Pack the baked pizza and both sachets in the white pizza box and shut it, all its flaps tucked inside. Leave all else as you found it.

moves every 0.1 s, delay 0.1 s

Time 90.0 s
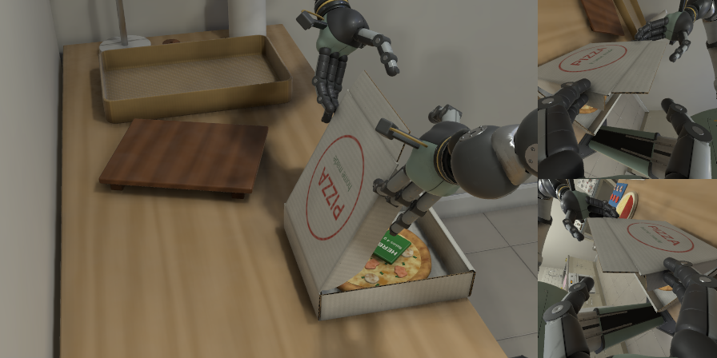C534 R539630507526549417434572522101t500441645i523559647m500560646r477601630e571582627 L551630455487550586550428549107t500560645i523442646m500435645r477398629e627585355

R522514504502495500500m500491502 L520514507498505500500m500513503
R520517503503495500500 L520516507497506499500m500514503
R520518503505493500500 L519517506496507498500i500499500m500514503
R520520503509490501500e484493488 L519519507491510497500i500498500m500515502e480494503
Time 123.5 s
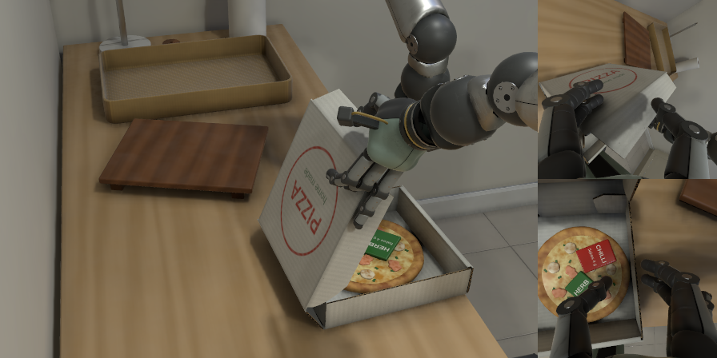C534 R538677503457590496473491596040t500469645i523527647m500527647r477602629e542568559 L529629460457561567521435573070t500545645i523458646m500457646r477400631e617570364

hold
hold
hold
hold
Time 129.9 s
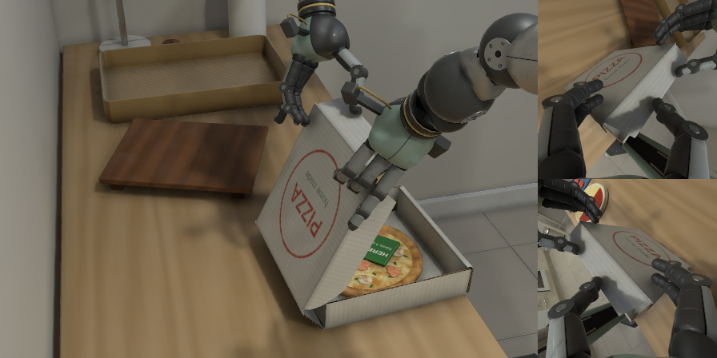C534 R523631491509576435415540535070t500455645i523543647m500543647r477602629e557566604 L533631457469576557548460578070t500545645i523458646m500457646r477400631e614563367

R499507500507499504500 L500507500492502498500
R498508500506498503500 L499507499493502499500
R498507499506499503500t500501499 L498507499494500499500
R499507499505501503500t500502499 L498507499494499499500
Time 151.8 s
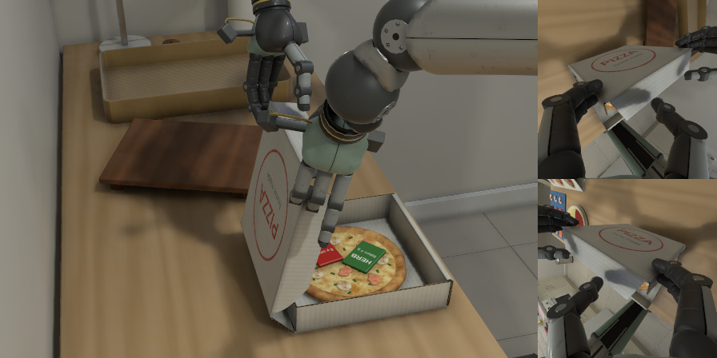C534 R507629490511580441449555566078t500455645i523543647m500551646r477602629e549554589 L516629448484580558518445582077t500544645i523457647m500449646r477399631e597555378

R509500494499507502500m500488500 L505500509500493502500m500512501
R514501498500501503500m500485501 L511501508499498504500m500515501
R518501500499499505500m500482501 L516501508499500506500m500518501
R522502501498499507500m500480500 L521502509498501507500m500520500
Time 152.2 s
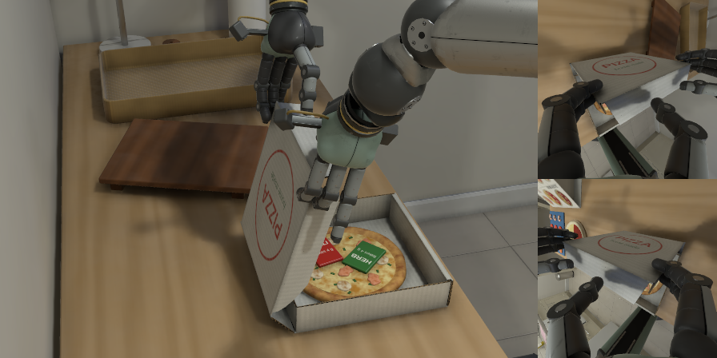C534 R509629489501580441454553571080t500455645i523543647m500553646r477602629e551556594 L518629450475580554510447584079t500544645i523457647m500447646r477399631e601556374

R525503501498499507500m500479500 L523503510498502507500m500521500
R525504501499499507500m500477500 L522504510498502506500m500522500
R524506501499499506500m500476500 L521506510498501506500m500524500
R520506500499499505500m500475499 L518506509499501505500m500525499
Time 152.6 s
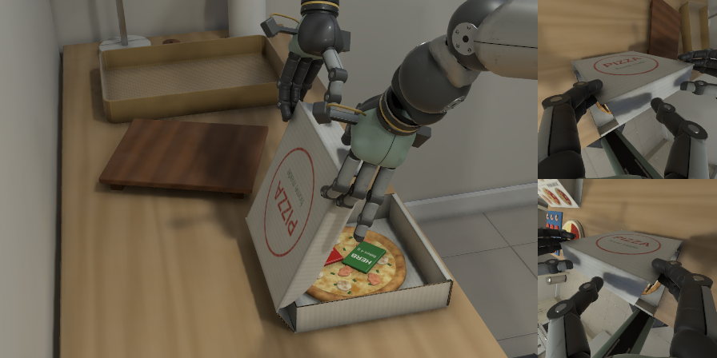C534 R518631491492580441449548572078t500455645i523543647m500551646r477602629e555557601 L527631452467580550515452586077t500544645i523457647m500449646r477399631e607558369

R513503498m500474499 L510503507500502503500m500525499
Rm500474499 Lm500526498
Rm500473498 Lm500526498
Rm500472498 L501499506m500527498
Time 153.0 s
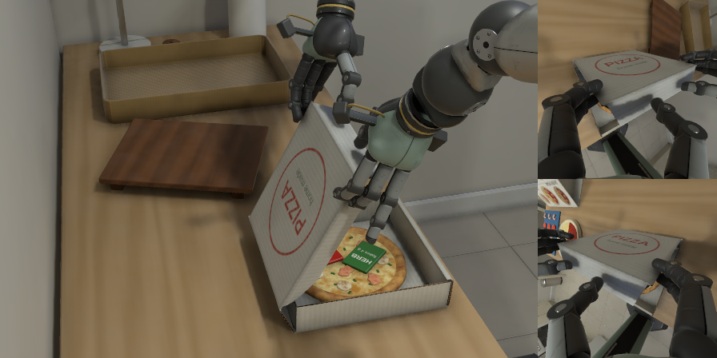C534 R522633492488580441448546572076t500455645i523543647m500548646r477602629e556558604 L530633453464580549516454587075t500544645i523457647m500452646r477399631e610559367

Lm500527498
Rm500475497 Lm500525497
Rm500478497 Lm500522497
Rm500483497 Lm500517497
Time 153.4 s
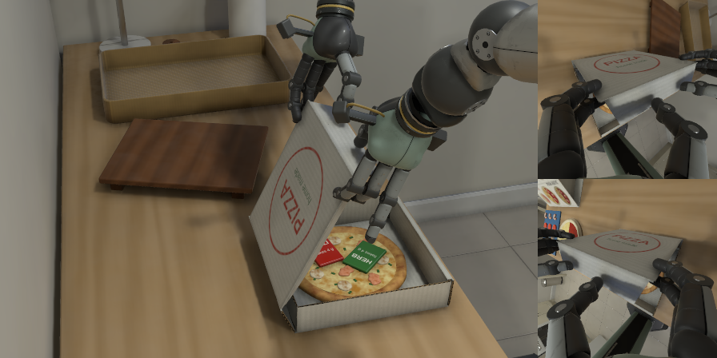C534 R522632492489580440448546572063t500455645i523544646m500536646r477602629e556558604 L530632453464579549516453587063t500544645i523456646m500464646r477399631e610559367

R503499497499498500500i500498500m500488498 Lm500513498
Rm500492498 Li500503500m500509498
Rm500495499 L501500503m500506499
Ri500497500m500497499 Lm500504499
R507502499499498501500i500496501m500499500 L506502504500502502500i500503501m500502500
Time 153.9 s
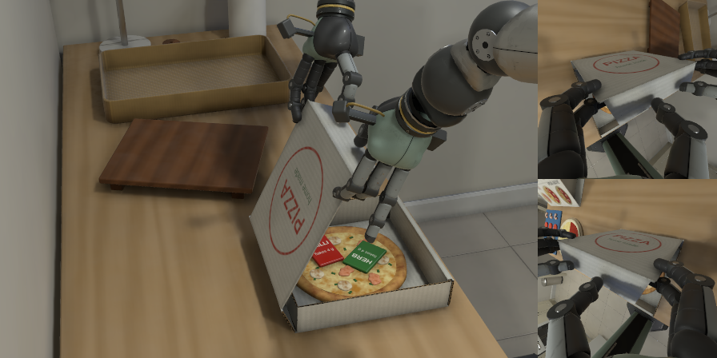C534 R522632491489579440448547571059t500455645i523545646m500532646r477602629e556558604 L530632454464579549516453587059t500544645i523455646m500468646r477399631e610559367

R516507501499497504500m500501500 L515507506499503505500i500504501m500500501e506502496
R522511503499497507500i500495500m500502500 L521511507498503506500m500498500
R523511504498497508500i500494500m500503500 L522511508498503507500i500505500m500497500
R523513504499496507500i500493500m500504500 L522513507498504507500i500506500m500497500
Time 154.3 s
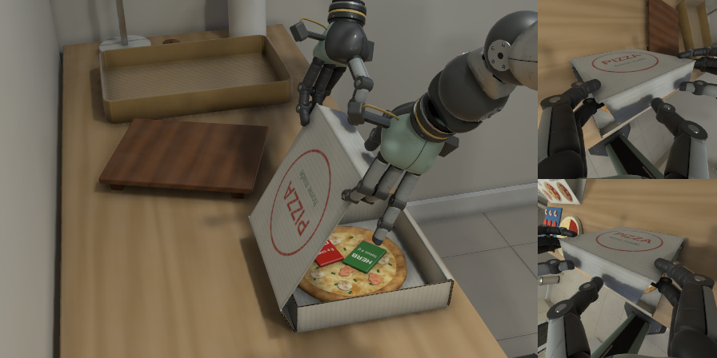C534 R527635492485578439443544570062t500455645i523546647m500535646r477602629e558560607 L535635455460578549521456587061t500544645i523454647m500465647r477399631e613560366

R522514504499496506500i500492500m500505501e504507506 L521515507498504506500i500507500m500496500
R521515504499497507500i500491500m500506501 L520516506497503506500i500508500m500495500
R521516504500497508500i500490500m500506500 L520516506497503507500i500509500m500494500
R521517503501497508500i500490500m500506500 L520517507496503507500i500509500m500494500
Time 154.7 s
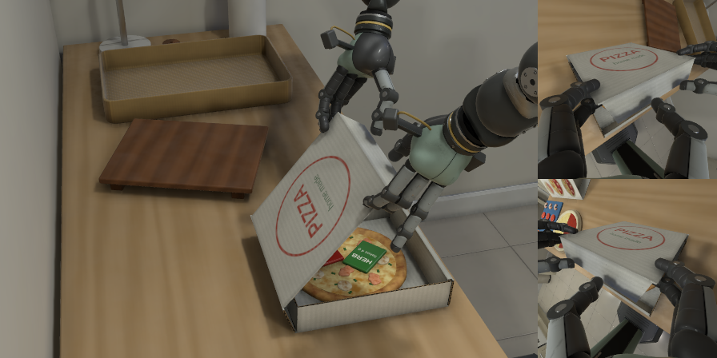C534 R535641494479575438437538567065t500455645i523547647m500538647r477602629e561564611 L543641457454575547528462588064t500544645i523454647m500462646r477399631e617564363

R520518503500498508500i500489500m500506500 L519518507496502507500i500510500m500494500
R519518503500498507500 L518518507496502506500i500511500
R518519503502498507500i500488499 L517518506496502506500m500496500
R517519502503498507500m500502500 L516519506495502505500i500511499
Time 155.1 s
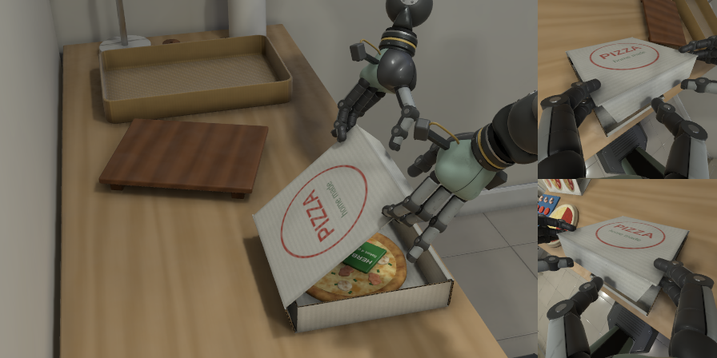C534 R543648496471573438431530566071t500455645i523545647m500544647r477602629e562570613 L551648459447573543533470590070t500544645i523454647m500457646r477399631e619570362

R516520501503499506500 L514520506494502504500i500511499e492511503
R514521501504500506500 L513521506493501504500
R513522502505501507500 L512522505493499504500i500508500
R512521502505502507500i500494500m500500499e492516486 L510521504492498504500i500506500
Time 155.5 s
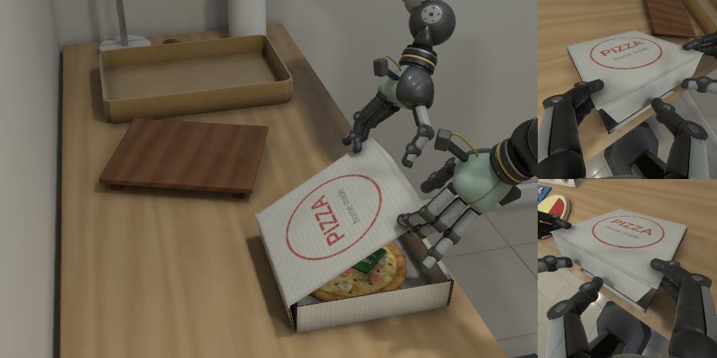C534 R548655497463572441429519568072t500455645i523540646m500545647r477602629e561576612 L557656460442572537534481592071t500544645i523459646m500456646r477399630e618576362

R510519501505503506500i500496500m500499500e491516485 L509519503492497503500m500500501
R508518501505504505500i500498501 L507518503493496502500i500503500
R506517501505504504500i500499501 L505517503494496501500i500501500
R504516501505504503500i500501501m500499500 L503515502494496501500i500500501
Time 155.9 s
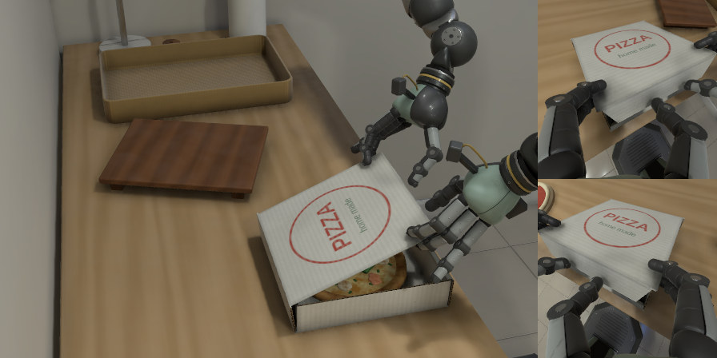C534 R552663498454573449432508573071t500455645i523537646m500544647r477602629e558584606 L560664461436573526530492595071t500544645i523463646m500456647r477399630e613584366

R503515501505505503500i500503501 L503514501495495501500i500498501m500501499
R502514501504506503500i500505501 L502513501495494501500i500496501
R502513501503507503500i500507501m500499499e492512479 L501512500495493501500i500494501
R501510502503506503500i500509501m500498499e493509483 L501509500496495501500i500492501m500502499
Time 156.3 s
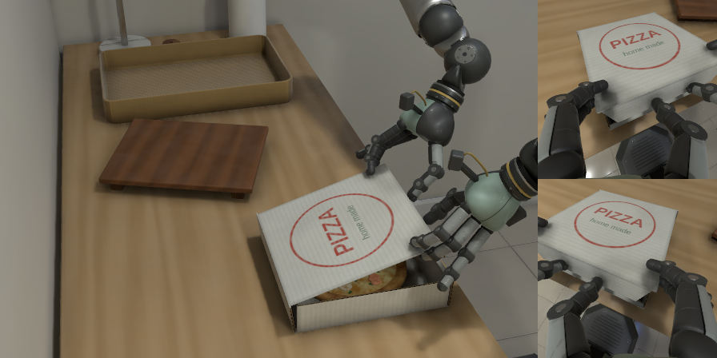C534 R553669498446573458438500578072t500455645i523535646m500544647r477602629e554590599 L561669461433573515522500598071t500544645i523465646m500455647r477399630e607591371

Ri500512501 Li500490501
Ri500513501 Li500488501m500503499
Ri500513501m500497499 Li500487501
Ri500511500 L503502499i500486501m500504499
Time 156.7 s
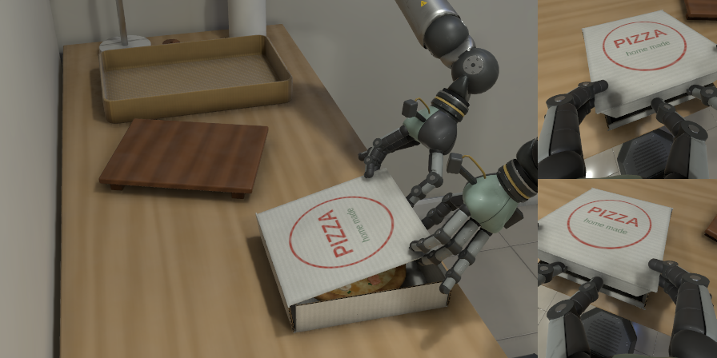C534 R552671498442572462442496581071t500455645i523540647m500544646r477602629e552591594 L560671461432572510518503598072t500544645i523464646m500455647r477399630e603592374

Rm500498500 Li500488501m500504499
Li500491501
Ri500502500 Li500495501
Ri500496500m500500501 Lt500497500i500501500m500503500r500499499
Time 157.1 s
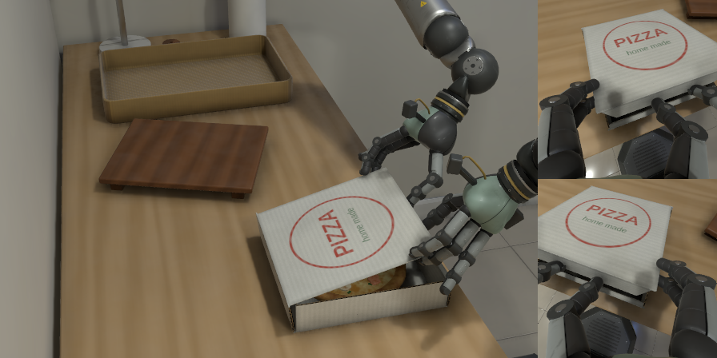C534 R553672498442573462442496581069t500455645i523549647m500542646r477602629e552592594 L560671461432572510518503598071t500545645i523452647m500456646r477399630e603592374

Ri500495500m500501500 Lt500493500i500507499m500505500r500501501
R501501501i500494500 L503502499t500490499i500510499m500508500r500505504
Ri500494500m500501500 L503503499t500489499i500511499m500508500r500507506
Ri500494500 Lt500493500i500509500m500506500r500507506
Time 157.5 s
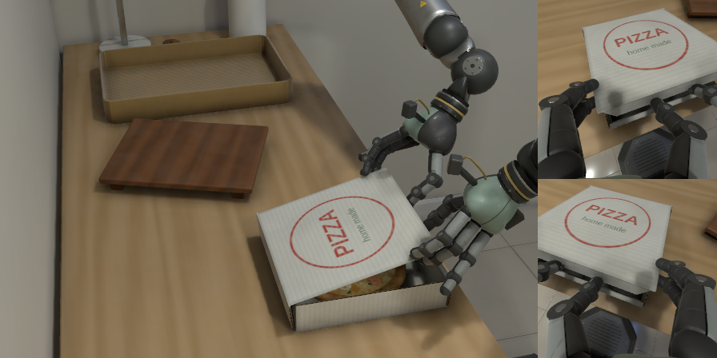C534 R553672498442573463442496582069t500455645i523548647m500542646r477602629e552592594 L561672461432573510518504598066t500542645i523453647m500458646r477400632e603592374

Ri500493500 Lt500498500m500503500r500506505
Ri500494500 Lt500501500i500506500m500501500
Lt500503500i500504500m500499500r500501500
Lt500504500i500503500r500497498
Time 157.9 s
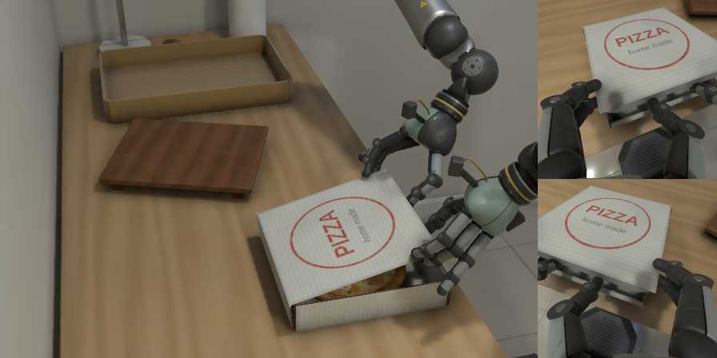C534 R553672498442573463442496582070t500455645i523543647m500543647r477602629e552592594 L561672461432573509518504598061t500538644i523456646m500460647r477408638e602591374

R502505500 L502505502499499500500m500499500r500496497
R503510500502500501500e491495482 L503511502498499500500t500503500m500499500r500498498
R503512500e492495481 L503512501498500500500r500496497
R502511500502500501500e492495482 L503511501t500502501r500495496e477489516
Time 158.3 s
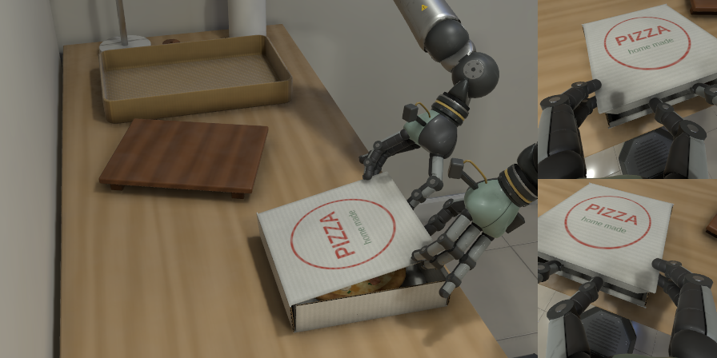C534 R553674498442573464442495582071t500455645i523543647m500543647r477602629e550590590 L561674461432573508517505598066t500541644i523455646m500458647r477406636e599590377

R502509501 L502509501499500500500t500497500m500504499r500493494e482490514
R502507500500500499500m500498500e493491484 L502507501500500500500r500495495e487493511
R503504501497496496500e490471480 L504504499504503498500e492483505
R503501504495493493500e501479513 L505501497508507496500t500497500r500496496e512488484
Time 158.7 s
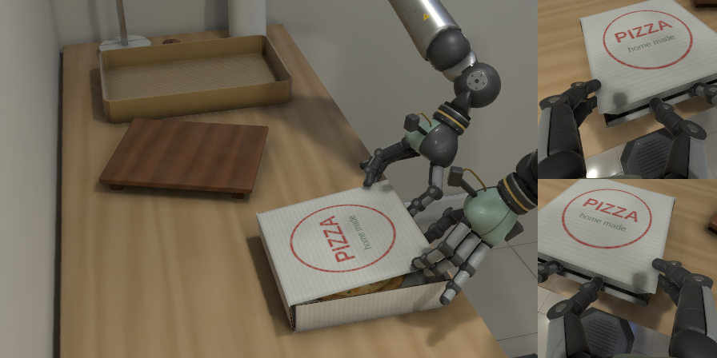C534 R553678498441573465443493582072t500455645i523543646m500544647r477602629e546586581 L562678461431572507517507598067t500542645i523455646m500458647r477403634e589585385

R502498505492493492500e512496540 L504498497511507496500i500503501m500504500e530498469
R502497505489495491500m500496499e516501544 L504496498514504496500t500504501m500500499r500496497e534499468
R500495503486498491500e515499538 L501494499516501497500t500505500i500501501m500498500e532496474
R499495502488501492500i500497501e513500528 L500495499514499498500
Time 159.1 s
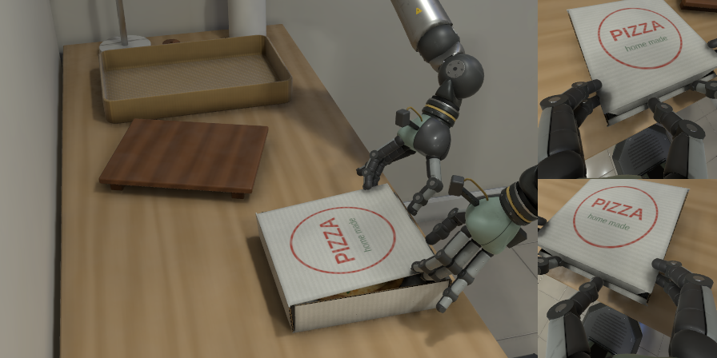C534 R554677499452574452436508576071t500455645i523543646m500544647r477602629e549581591 L562677460436573523524491597064t500540645i523456646m500458647r477404635e597581376

Lt500503500i500502501r500496496
Lr500496497
R501500500500500500500i500499501 L501500500500500500500
R501499500499500499500 L501499500501500500500m500502499
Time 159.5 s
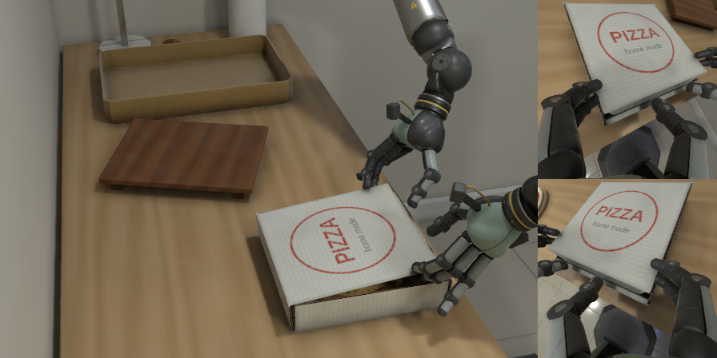C534 R553676500457571445438520575071t500455645i523541647m500543647r477602629e552581598 L562676460437571531523479595071t500544645i523457647m500456647r477400632e604581371

R501499500497500498500i500500501 L500498500503500500500
R501498500495503497500i500501500m500497500 L500497500506498500500
R500498500493506496500m500496500e507508510 L500497500508494499500m500503500e511507494
R499498499494510495500i500502500e508513510 L498497500507490498500e511512495
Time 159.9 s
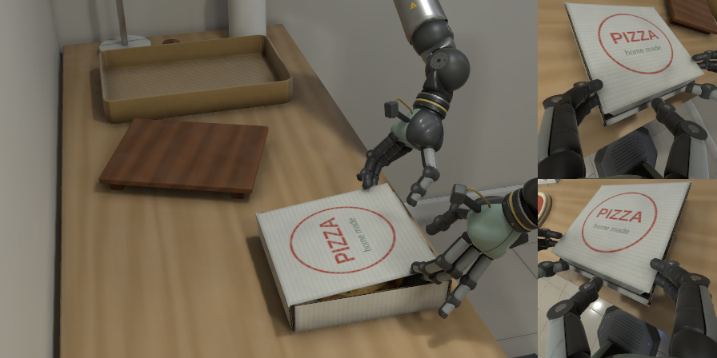C534 R553675500457570443440525576071t500455645i523540647m500544646r477602629e553582600 L562675460436570533522475594072t500545645i523457647m500455646r477398629e606581370

R497499498498514496500i500503500e505516504 L497498501504487498500e505516500
R497501498503514496500e500513495 L496500501500486496500m500504500e497514504
R497502499506513496500i500506500 L496502500496487494500i500498500e489508509
R497501500508511497500i500508500 L497501499494489494500i500496500e481500513
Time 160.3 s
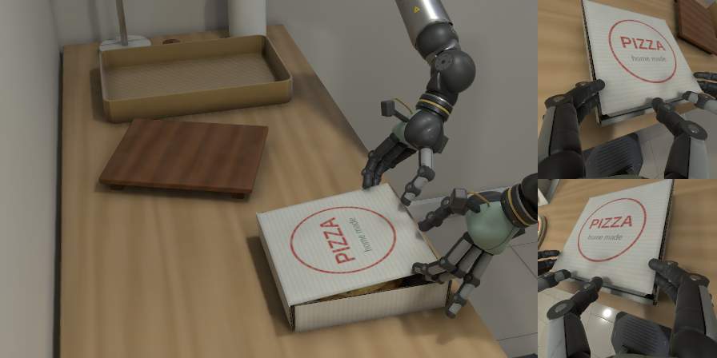C534 R552675499452571448456531584070t500455645i523538646m500543647r477602629e555588602 L560675460434571526504469595071t500545645i523460647m500456647r477397629e608587369

R497500501508507498500i500509500 L498500498493493495500
R497500504508503499500i500510500e489499478 L499499496493497495500e478494516
R497500506509502498500i500505500m500501500e488500474 L500499494493498494500i500499500m500499500e475495519
R496500506511501498500t500501500i500499500e488501468 L500499493492499493500e472498523
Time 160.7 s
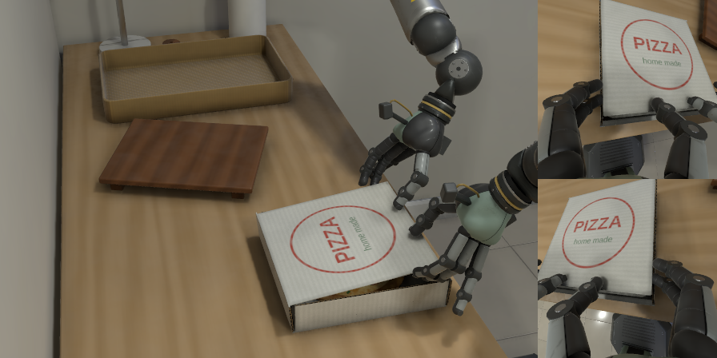C534 R550675499449577462466523591068t500454645i523545646m500540647r477602629e551587593 L559675459437577512491477597068t500545645i523457647m500459646r477397629e600587375

R497502506513500497500i500497500m500503500e486501463 L500502493490500492500m500498500
R498504505513499497500t500502500e487494460 L500504494489501491500
R499505503512499497500i500498500e488489460 L500504497490502491500e472489530
R499507502512499497500t500503500e491490464 L501506498491501492500e475490527
